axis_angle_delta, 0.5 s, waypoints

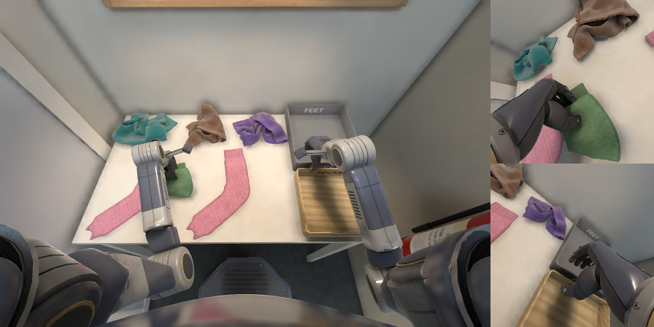R 466 -219 944, 0 0 -100, 100 1 0, 50, tips 15 14 125, 21 79 126, 4 79 125, -13 80 122, -27 82 110. L 479 273 833, -19 -7 -98, -92 -33 21, 25, tips 15 -26 125, 21 -66 125, 4 -67 125, -12 -66 122, -27 -68 109. Base. Head 0 58. Camera 102 -1 1508, 53 0 -85, 0 -100 0

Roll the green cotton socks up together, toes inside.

right position: 0.0 0.0 0.0; gripper: 5.0; thumb: 0.0 0.0 0.0; index: 0.0 0.0 0.0; middle: 0.0 0.0 0.0; ring: 0.0 0.0 0.0; little: 0.0 0.0 0.0
left position: 0.0 0.0 0.0; gripper: 0.6; thumb: 0.0 -1.1 0.0; index: 0.0 1.0 0.0; middle: 0.0 0.9 0.0; ring: 0.0 1.1 0.0; little: 0.0 1.0 0.0
base: 0.0 0.0 0.0
